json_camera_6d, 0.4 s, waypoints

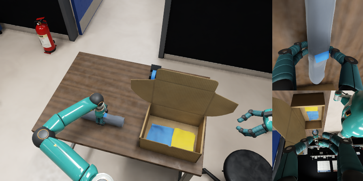R 429 139 890, -69 27 67, -26 77 -58, 25, tips 0 -22 146, 12 21 147, -12 21 147. L -195 162 1311, 2 49 87, 25 -85 47, 50, tips 0 35 146, 12 -32 147, -12 -32 147. Base. Camera 1184, 1 -60 -80
{"right": {"position": [0.429, 0.139, 0.890], "rotation": [0.678, 0.577, 0.455, -0.265, 0.769, -0.582], "gripper": 0.025, "thumb": [0.000, -0.022, 0.146], "index": [0.012, 0.021, 0.147], "middle": [-0.012, 0.021, 0.147]}, "left": {"position": [-0.195, 0.162, 1.311], "rotation": [-0.967, -0.212, 0.141, 0.254, -0.847, 0.468], "gripper": 0.050, "thumb": [0.000, 0.035, 0.146], "index": [0.012, -0.032, 0.147], "middle": [-0.012, -0.032, 0.147]}, "base": [0.000, 0.000, 0.000]}

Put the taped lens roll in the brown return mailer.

{"right": {"position": [0.429, 0.139, 0.890], "rotation": [0.678, 0.577, 0.455, -0.265, 0.769, -0.582], "gripper": 0.025, "thumb": [0.000, -0.021, 0.146], "index": [0.012, 0.019, 0.147], "middle": [-0.012, 0.021, 0.147]}, "left": {"position": [-0.195, 0.160, 1.309], "rotation": [-0.967, -0.212, 0.141, 0.254, -0.847, 0.468], "gripper": 0.035, "thumb": [0.000, 0.012, 0.140], "index": [0.012, -0.015, 0.143], "middle": [-0.012, -0.015, 0.143]}, "base": [0.000, 0.000, 0.000]}
